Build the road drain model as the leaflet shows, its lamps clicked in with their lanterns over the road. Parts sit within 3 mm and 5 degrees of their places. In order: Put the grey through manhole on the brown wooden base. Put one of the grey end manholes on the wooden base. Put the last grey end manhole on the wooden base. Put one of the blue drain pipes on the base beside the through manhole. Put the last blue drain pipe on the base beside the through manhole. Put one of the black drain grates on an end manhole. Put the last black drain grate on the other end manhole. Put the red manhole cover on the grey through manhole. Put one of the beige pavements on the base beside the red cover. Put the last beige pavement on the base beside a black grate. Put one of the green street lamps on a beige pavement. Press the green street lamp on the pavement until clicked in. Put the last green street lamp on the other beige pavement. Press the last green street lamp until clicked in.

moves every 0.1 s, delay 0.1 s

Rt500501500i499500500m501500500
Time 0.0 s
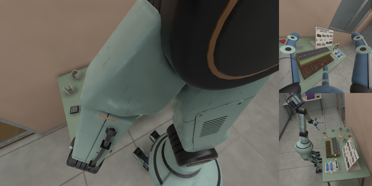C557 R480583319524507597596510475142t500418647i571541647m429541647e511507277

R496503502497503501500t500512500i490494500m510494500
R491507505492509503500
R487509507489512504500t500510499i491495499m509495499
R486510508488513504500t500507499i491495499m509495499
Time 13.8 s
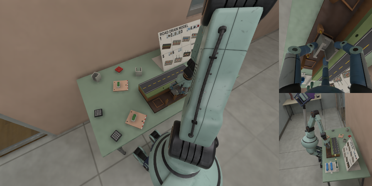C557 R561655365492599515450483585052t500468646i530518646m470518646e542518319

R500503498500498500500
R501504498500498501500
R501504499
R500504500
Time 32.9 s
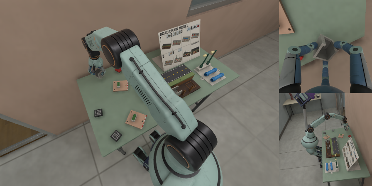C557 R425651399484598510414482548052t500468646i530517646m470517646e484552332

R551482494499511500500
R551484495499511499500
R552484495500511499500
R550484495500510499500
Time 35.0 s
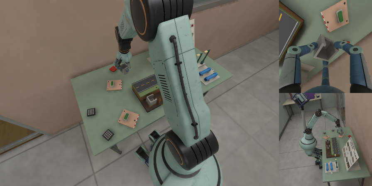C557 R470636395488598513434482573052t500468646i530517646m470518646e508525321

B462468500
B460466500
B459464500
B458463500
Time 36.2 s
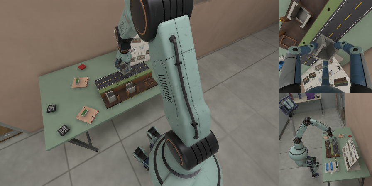C557 R469636395488598513434482573052t500468646i530518646m470518646e509525321

B477480500
B482484500
Rt500508497i482494494m518494494 B488489500
B493494500
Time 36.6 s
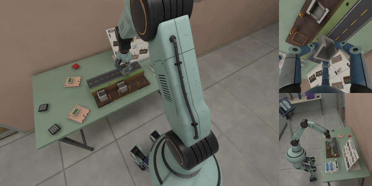C557 R469636395488598513434482573052t500468646i530518646m470518646e507525321

hold
hold
hold
hold
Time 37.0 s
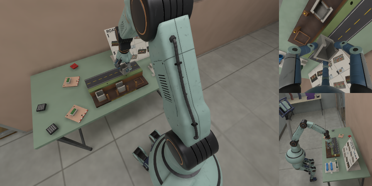C557 R470636395488598513434482573052t500468646i530518646m470518646e507525321

hold
hold
hold
R511501499500502500500
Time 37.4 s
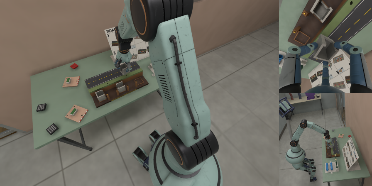C557 R470636395488598513434482573052t500468646i530518646m470518646e507525321

R525501497500505500500
R536500496500508500500
R542501496500509500500
R544508495500510500500t500507498m518495494
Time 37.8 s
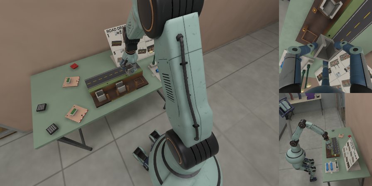C557 R481636394489598514441482579052t500468646i530518646m470518646e511523320

R538517496500509500500
R522529498500505499500
R507537499500502499500
R501535500
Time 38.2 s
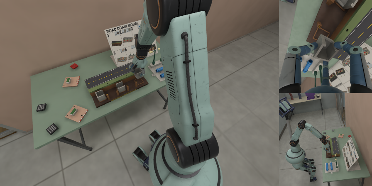C557 R495648393491598515450482585052t500468646i530518646m470518646e514524323

R500526500
R500514500
hold
hold
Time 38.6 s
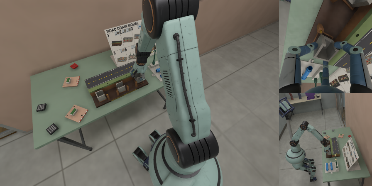C557 R495656393491598515450482585052t500468646i530518646m470518646e513528327

hold
R500501499
R500503498
R500504497500499500500
R500504498
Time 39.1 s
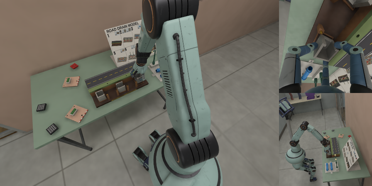C557 R495657392491598515450482584052t500468646i530518646m470518646e513528328

R500505499
R500505500
R500505500
R500505500
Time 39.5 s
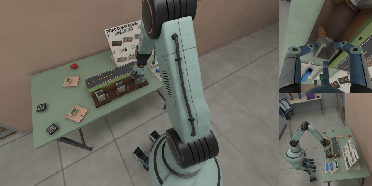C557 R495659392491598515449482584052t500468646i530518646m470518646e513529329

R500504500
R500502500
hold
Rt500506499i482495494m518495494
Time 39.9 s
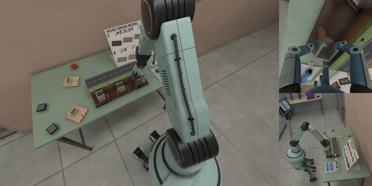C557 R495660392491598515449482584053t500468646i531518647m469519646e512530329

hold
Rt500504499i488497497m512497497
Rt500501500i497499500m503499500
Rt500498500i501500500m499501500
Rt500496500i503501500m497502500
Rt500492500i505503500m495503500
Rt500492500i506504500m493503500
Ri503502500m497501500
Rt500497500
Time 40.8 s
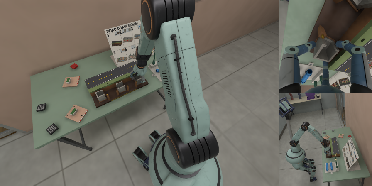C557 R495660392491598515449482584068t500459646i536521647m463522646e512530329

hold
hold
R500488500
R502476501
R514471503501500500500
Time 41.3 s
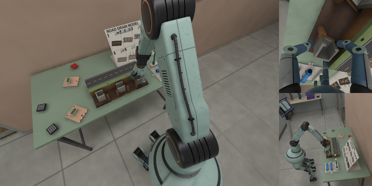C557 R495658392491598515449482584069t500458646i537522647m463522646e513529328

R527475507502501501500
R538483512502501502500
R545492514502500502500t500505500i496497500m504497500
R549496516503500501500
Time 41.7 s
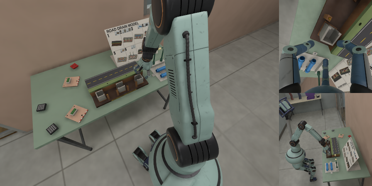C557 R508647396489598518450479584069t500458646i537522647m463522646e521523324

R549499515503501501500i496497500m504497500
R549501515502501501500t500504500i495497500m504498500
R549503515502501501500t500501500i498499500m501500500
R548505515503501501500t500505499i494497498m506497499
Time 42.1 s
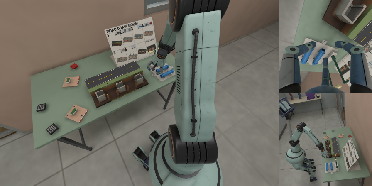C557 R527647402487597521451475583058t500463646i532518647m468519646e528524327

R547507515503501501500t500502500i499499500m502499500
R544509515503501501500t500504500i494497499m505497499
R537513513503501501500t500499501i501501501m499500501
R523517509
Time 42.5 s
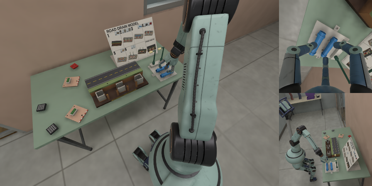C557 R547650409485596525453471583050t500467646i528516646m471517646e538529333

R508518505t500499500
R501512502
hold
R500500500
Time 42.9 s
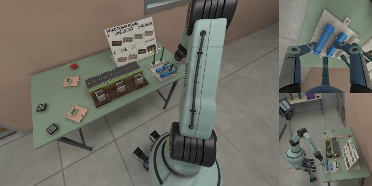C557 R553657412484595527453469583052t500466646i529517647m470517647e542534338

hold
R500501500
R499505501
R498509502
R498513503
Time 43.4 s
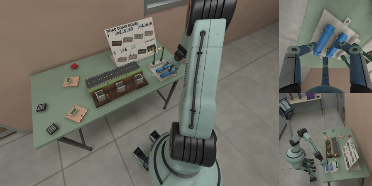C557 R553658412485595527453469583052t500466646i529517647m470517647e542535339

R498515502500499500500
R499515502
R499515502
R499513501
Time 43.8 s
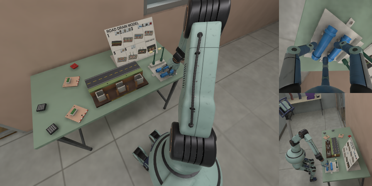C557 R553664413484595527452469582052t500466646i529517647m470517647e543538342

R499510501
hold
R500502500
Rt500510501i489494500m511494500
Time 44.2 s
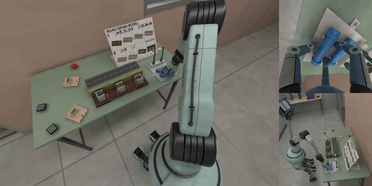C557 R552668413484595527452469582052t500467646i529517647m470517647e543541344

Rt500510501
Rt500511500i489493499m512494499
Rt500502499i497498498m503498498
Rt500506497i493494496m507494496
